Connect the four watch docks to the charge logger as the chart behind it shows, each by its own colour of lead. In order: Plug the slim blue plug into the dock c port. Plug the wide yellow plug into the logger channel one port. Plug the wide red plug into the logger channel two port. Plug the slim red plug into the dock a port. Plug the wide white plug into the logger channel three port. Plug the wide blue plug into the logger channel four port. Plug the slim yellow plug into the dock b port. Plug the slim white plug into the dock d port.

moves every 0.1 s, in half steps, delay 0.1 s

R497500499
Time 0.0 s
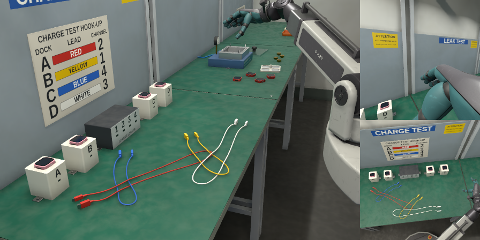C523 R549569635427568497466467588093t515490622i521603619m504605623r487605619l472601598e601555591

Rm500499500
Ri498500500m500485501r500493502l500498501
Ri496500500m500461494r500464501l501481507
Ri495500500m501443477r501442485l504457503
Rm502451466r503441464l509441481
Rm502472471r504464462l509453467
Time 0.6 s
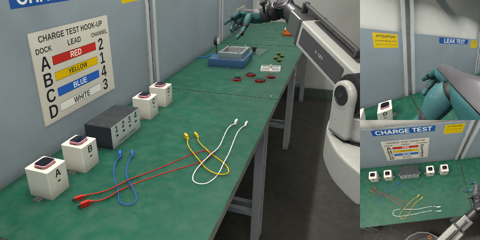C523 R549569635427568497466467588074t515490622i517603619m505554610r487556614l474569605e601555591

Rm501490485r503486474
Rm501497494r501498490l503494489
Rm500499498r500499494l502499494
R490496494500504500500t500504500i500497501
R476490486498510501500t500508500i499494502
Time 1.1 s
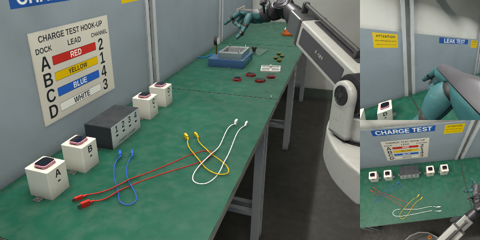C523 R549569635427568497466467588065t515490622i516603619m506536587r491532579l482533572e601555591

R459488473496518500500t500510500i499491502r500499499
R445486465495526499500t500510500i500490502
R436486456493532500500t500510500i500491502
R433488451494534501500t500511500i500495501
R436492449494536501500t500510500i500495501
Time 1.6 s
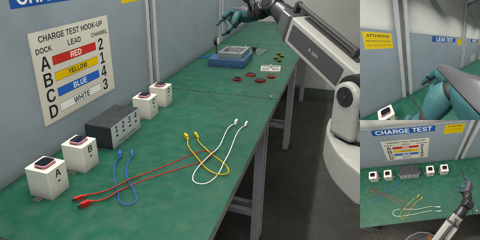C523 R536566627427568510487471595043t515505622i515590622m506536587r491531578l482533570e589552578

R439498450494536501500t500507500i500493501
R439500450494534501500t500506500i500490501
R441506449494534501500t500504500i500489500
R446512450493536500500t500504500i500491500
R449518451493536500500t500505500i500493500
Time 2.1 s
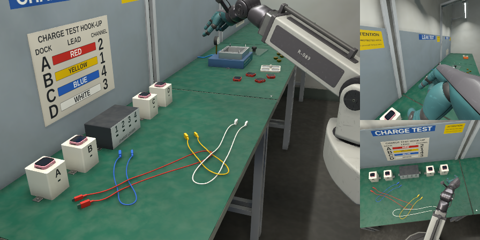C523 R520566614433568530519477596025t515516622i515577623m506536587r491531578l482533570e567551557

R450524453494536501500t500506500i500495500
R452530452492536502500t500507500i500493500
R454534452491536501500t500507500i500494500
R455540454493534500500t500504500
R458548455493534500500t500504500
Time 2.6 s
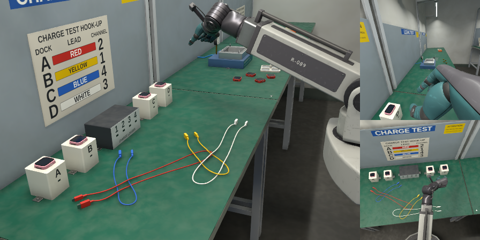C523 R507573601445569546550484585011t515525622i516567623m506536587r491531578l482533570e545554541

R461554456491536501500t500504499i500495499m500500499r500500499
R464560458491536501500t501510497i501489498m500499496r500499496l501499498
R464568458491534501500t500501500i500501500m500501500r500500499l500500501
R464574458491534501500m500500501r500500501
R465578460490536499500r500500501
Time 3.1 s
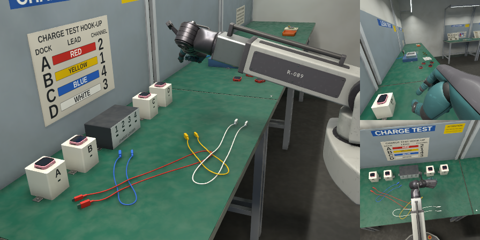C523 R498589588460572558576490565003t516532621i516562622m506536585r491531577l481532570e523563531

R468584461490536499500m500500501
R468588461491534501500
R468592461489534501500
R470592460489534501500
R471594461491532501500
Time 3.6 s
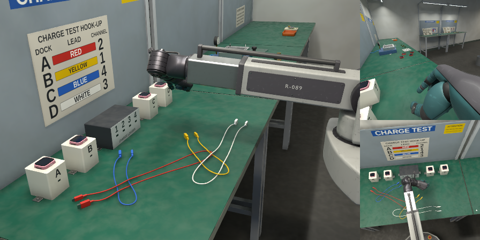C523 R490612577480575563593494537007t515529622i516566623m506536587r491531578l481532571e501579526

R472592463491530501500
R474586467491528501500
R478574469491524501500
R482558476493518500500
R488542484496512500500
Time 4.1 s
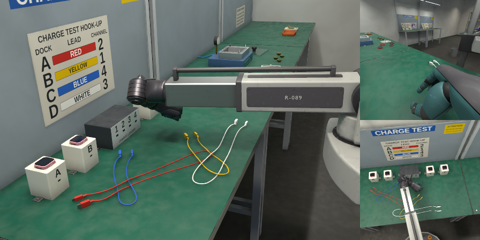C523 R484635567495578562599497512007t515529622i516566623m506536587r491531578l481532571e484597524

R493526492496506500500
R496510498
hold
hold
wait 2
B500501500
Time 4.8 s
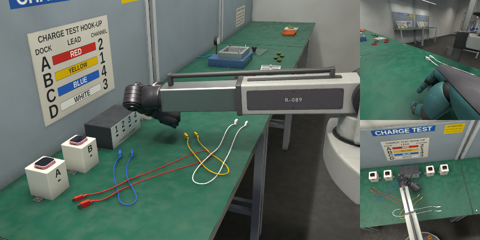C523 R483640565498580560600497508007t515529622i516566623m506536587r491531578l481532571e480601524

B503507500
R500500500 B507518500
B512530500
B516540500
B519548500
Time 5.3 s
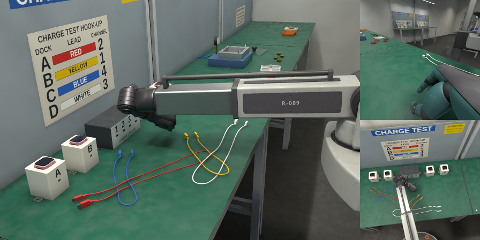C523 R477639557497580560600497508007t515529622i516566623m506536587r491531578l481532571e476601517

B521554500
B522557500
B522558501
B521555501
B519550500
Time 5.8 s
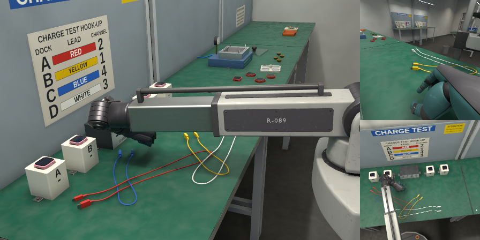C523 R461640528498580560600497508007t515529622i516566623m506536587r491531578l481532571e460601489

B516542500
B512532500
B508521500
hold
hold
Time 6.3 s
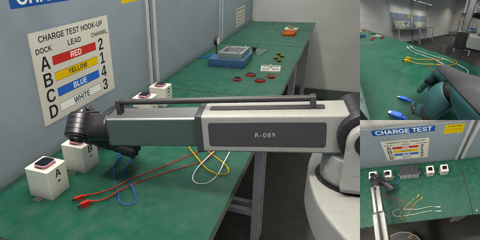C523 R451640512498580560600497508007t515529622i516566623m506536587r491531578l481532571e449601471

hold
hold
hold
hold
hold
R500508512500498500500
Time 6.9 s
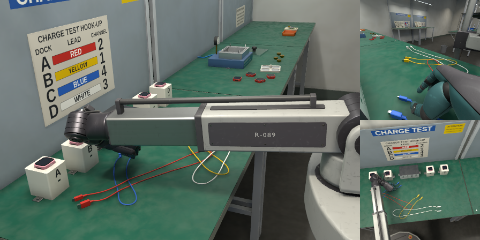C523 R451640512498580560600497508007t515529622i516566623m506536587r491531578l481532571e449601470

R500518523
R498520529500496500500
R499520526
R500520523498498501500
R499520519
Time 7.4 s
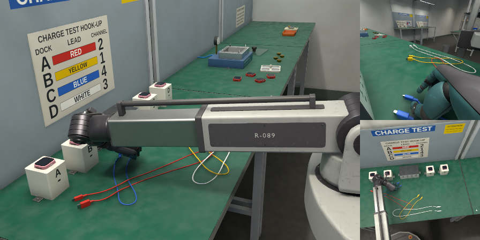C523 R451644517496580560599497510007t515529622i516566623m506536587r491531578l481532571e449605474

R498516513
R499512510
R500510507
R499508505
hold
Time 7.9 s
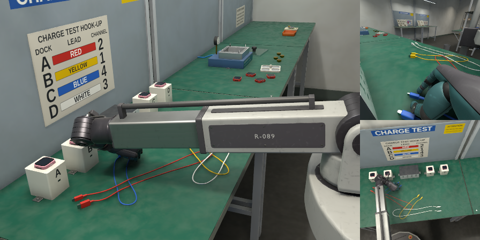C523 R451647521495580560599497511007t516530622i516566623m506536587r491531578l481532571e449608477

hold
Rt498498500
Rt498501500i499502500
R498504501t499504500i500499500
R499502498
Rt498504500
Rt498504500i500497500
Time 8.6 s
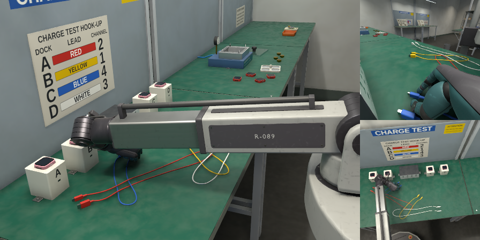C523 R451647520495580560599498511003t517533622i515565623m506536587r491531578l481532571e449608477

Rt498504500
Ri500497499
Rt498504500i500496499
Rt498504500i500499500
Rt498504500i499503501
R500504500t498505500i500503501
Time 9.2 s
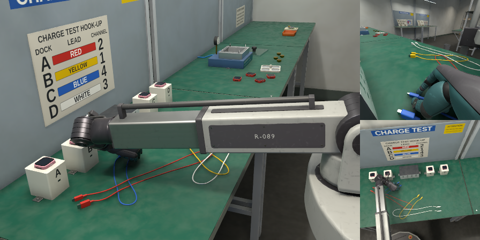C523 R451647520495580560599498511000t517537622i516561622m506536587r491531578l481532571e449608477

Rt498505500i500498500
Rt498505499i501496499
Ri501495499
R501504502t498503498i500499500l501500500
Rt498510496i500494499m500499498r500500498l501500499
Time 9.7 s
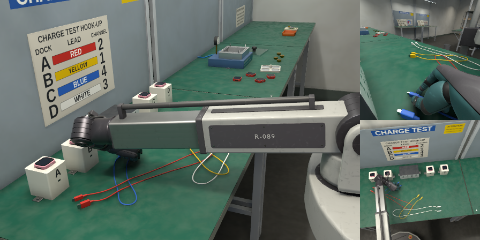C523 R451647520495580560599498511000t518540623i516561622m506537587r491531578l481532571e449608477

Rt499516492i502486496m500498496r500499496l502499496
Rt500519491i503482494m500498496r500499496
Rm500498496r500499496l502499496
R500494500m501498496r500499496l502499496
R500488500m501498496r500499496l501499496
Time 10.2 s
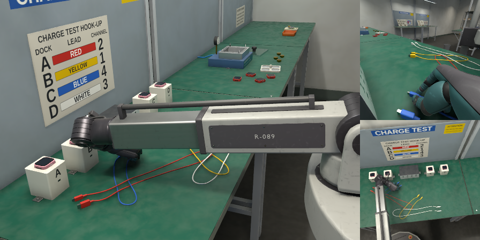C523 R451648520495580560599497511000t518542622i516559622m506535584r491530575l483531566e449608477

R498478501t499513495i502489497m500498496r500499496l501499496
R498472501t499508497i501494498m500498496r500499496l501500496
R498472501m500498496r500499496
R499478503i501493498m501499496r500499496
R501488502m501499496r500500496l500501499
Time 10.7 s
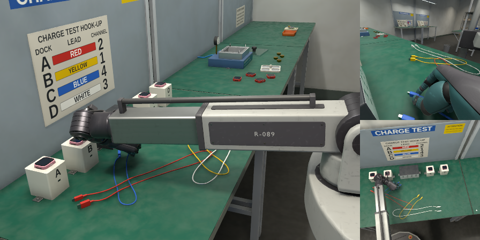C523 R451642520495580560599497511000t517542622i516560622m506534582r492529569l484530559e449603477

R500496500
Rm500499496r500500497l500501499
hold
R499498503
R504494507499496505500m500499496r500501497
R509490516494494513500
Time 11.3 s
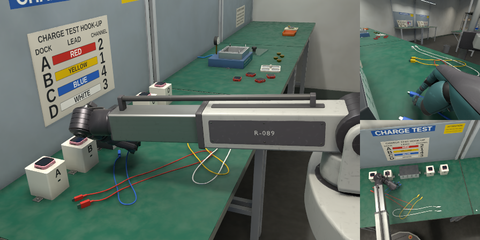C523 R451640520496580560599497511000t517542622i516560622m506534579r492528566l483531557e449601477

R515482526488490519500m500499496
R519478533483488523500i501492498m501499496
R523478535483486526500t500509497i501491498m501499496
R524480537482484529500m500499496
R522480538483484531500t500511496i501489497
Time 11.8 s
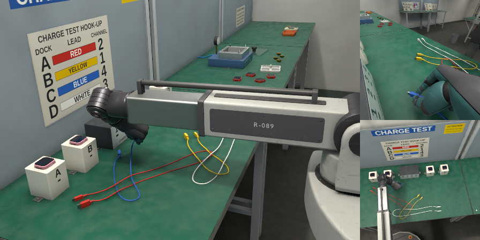C523 R455636527475584549597517520000t517542622i516560622m507533574r492529564l483531557e463591485

R522482538482486529500t501513495i502487497m500500497
R523482540482486529500t501514494i502485496
R523484540482484529500t502516493i503484495
R522486538482484529500t502519491i503483494
R522490538482486529500r500500498
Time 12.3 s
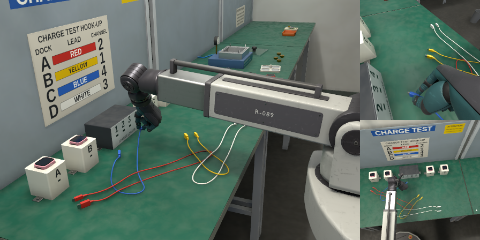C523 R460631537446579529584547527000t517542622i516559622m507533571r492529564l483531557e484581498

R522492538482486529500
R523494540483484531500
R521498541483484531500
R520500539482486529500
R520502539482486529500
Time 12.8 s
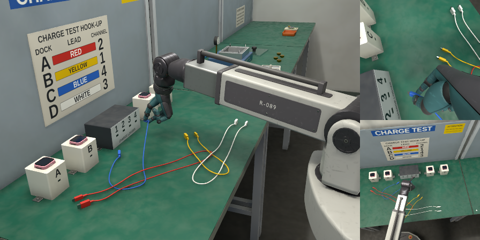C523 R465628547423564507563573528000t517543622i516559622m507533571r492529564l483531556e504579515

R520502539482484529500
R520504539482484529500
R519508537482486529500
R519510537482486529500
R519512537482484529500t501515493i502485495
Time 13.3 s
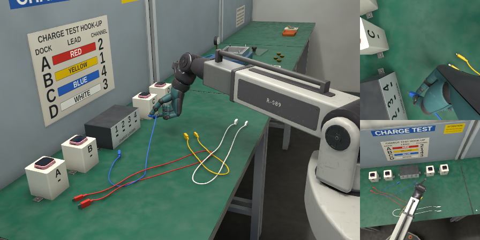C523 R470628556409540486537591520000t517543622i516559622m507533571r492529564l483531556e520585534

R519514537482484529500t502517492i503483495
R517514538482486529500t501515493i502485495
R515514535484488525500t501513494i502487496
R514512529487488521500t501512495i502490497
R509510520489490518500t501509497i501494499
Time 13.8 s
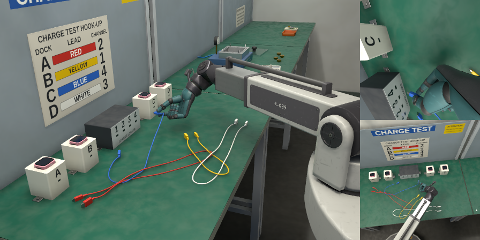C523 R475630566405511469509599508000t517542622i516559622m507533571r492529564l483531556e532597553

R505508513493494511500
R502504508r499500499
hold
R499502498500500500500
hold
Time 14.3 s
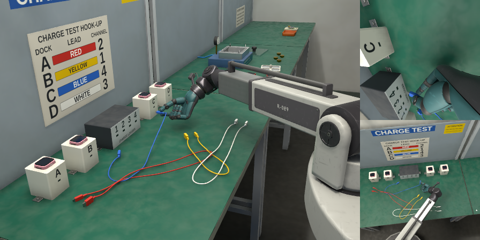C523 R477632569407501464500600502000t518541623i516559622m507533571r492529564l483531556e535602560

R497500499
hold
hold
B500498500
B497488500
B494475500
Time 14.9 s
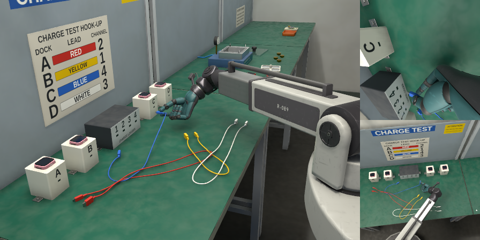C523 R477632569407500464500600502000t518541623i516559622m507533570r492529564l483531556e535602561

B492464500
B491457500
B490456500
B491460500
B493468500
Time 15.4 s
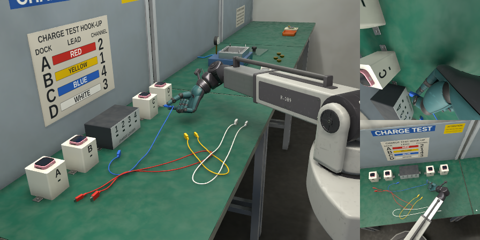C523 R485632588407500464500600502000t518541623i516559622m507533570r492529564l483531556e542602579

B495479500
hold
hold
hold
hold
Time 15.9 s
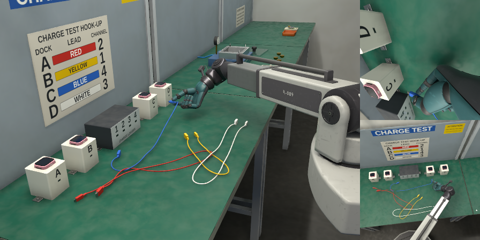C523 R488632597407500464500600502000t518541623i516559622m507533570r492529564l483531556e546602588

R498500501
hold
hold
hold
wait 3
R483510507502496499500
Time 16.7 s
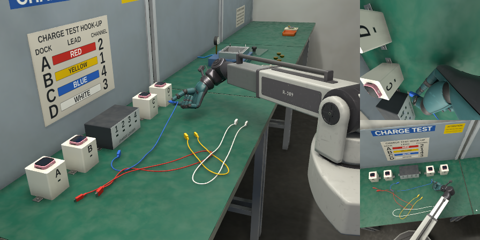C523 R488632597407500464500600502000t518541623i516559622m507533570r492529564l483531556e546602588

R469522513502494499500
R459528517503494498500
R456528516503492498500
R464522514503494498500
R474516510502496499500
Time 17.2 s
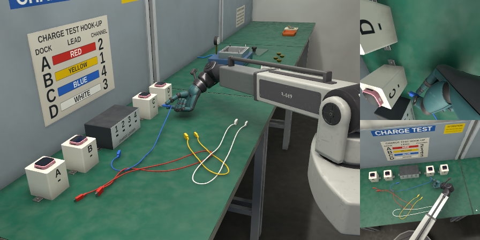C523 R480637600409502459500600504000t518541623i516559622m507533570r492529564l483531556e538606593

R485508506
hold
R499500498
hold
hold
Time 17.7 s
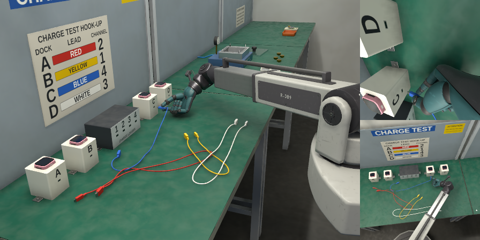C523 R477639601410503457501600505000t518541623i516559622m507533570r492529564l483531556e534608596

hold
R496500505502502499500
R492500507503504501500
R490500506
R489500504
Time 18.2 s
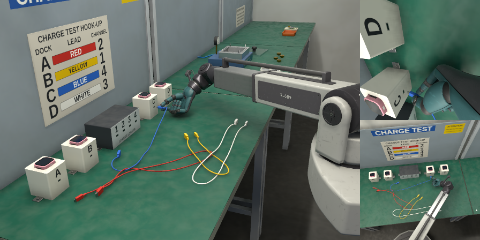C523 R476639602409503459500600506000t518541623i516559622m507533570r492529564l483531556e534608596

R490500503
R492500502
R494500501
R493500500
R494500497
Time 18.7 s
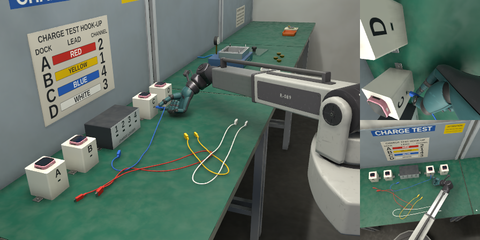C523 R474639603409503459500600506000t518541623i516559622m507533570r492529564l483531556e532608596

R494500497
R495500499500498500500
R494500501500496500500
R493500504500490500500
R494498506500484500500t502511495
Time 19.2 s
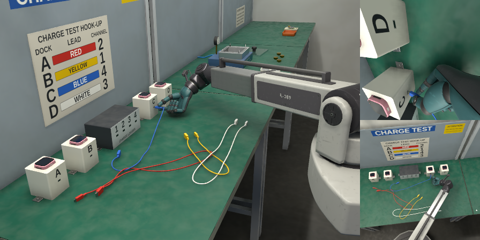C523 R473639603410503457500600506000t518541623i516559622m507533570r492529564l483531556e531608597

R494498510500480500500t502513495i501491498
R493500511500478500500t502514494i501489497
R493500508500486500500t502515493i502487496
Rt503517492i502485495
Rt504519491i503483494
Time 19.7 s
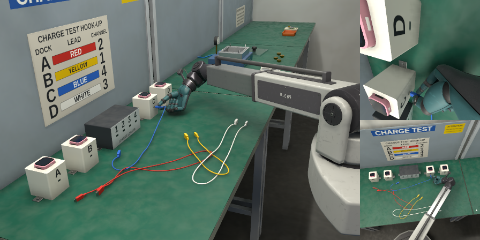C523 R473639605417503444499600506000t517542622i516559622m507533570r492529564l483531556e528608606

Rt504518492
hold
hold
R495500499498504501500t503521490i503480493
R492500498497508502500t504525486i505475490
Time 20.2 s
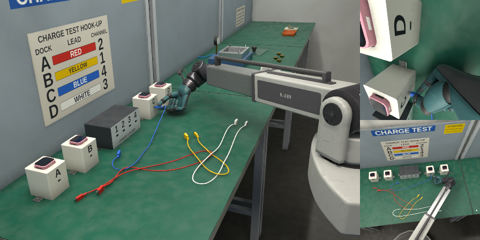C523 R473639605417502444499600506000t518543622i516559622m507533570r492529564l483531556e527608606

R491502496498510501500t504526486i505474490
R489502497504510500500i505473489
R490498499506506499500
R488496500507504496500
R487496501503502498500
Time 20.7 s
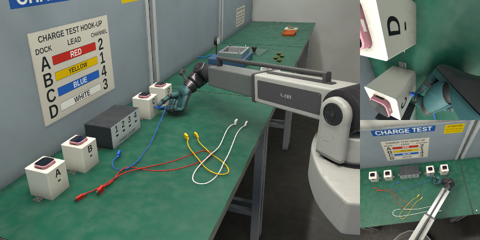C523 R473639605413504450500600508000t517544621i516560622m507533570r492529564l483531556e529608603

R484496500497500502500
R483498498493500504500
R482500497491500505500
R480500498
R481498499503500501500t503526485
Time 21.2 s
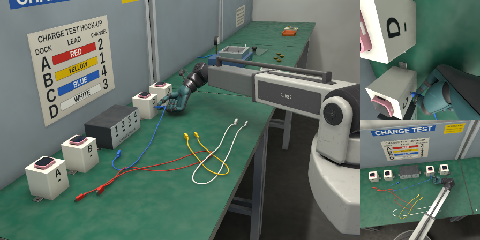C523 R472639605413500450499600503000t516544621i516560622m507533570r492529564l483531556e528608604

hold
hold
hold
R488498495498502501500t503528484i506470487
R486498496498502504500t503530482i506468485
R485500497499502503500i506467485
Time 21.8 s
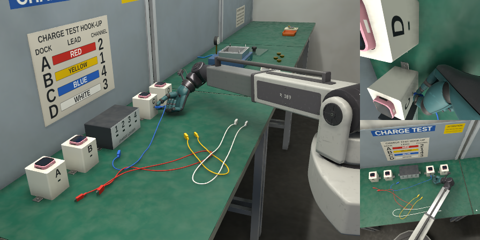C523 R471639605413501451499600505000t517544621i516560622m507533570r492529564l483531556e527608603

R485500497503502501500
R485498497
R483496498
hold
R485496495
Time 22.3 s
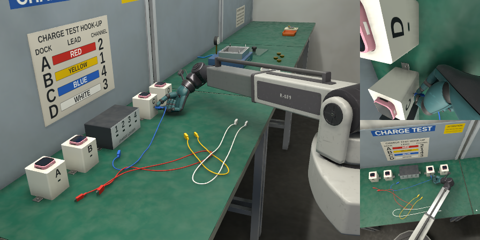C523 R470639606412501452498600505000t514545621i516561622m507533571r492529564l483531556e527609603

hold
R485496495
hold
R485496495499500503500
R483496494
R483496494500502504500t506528484
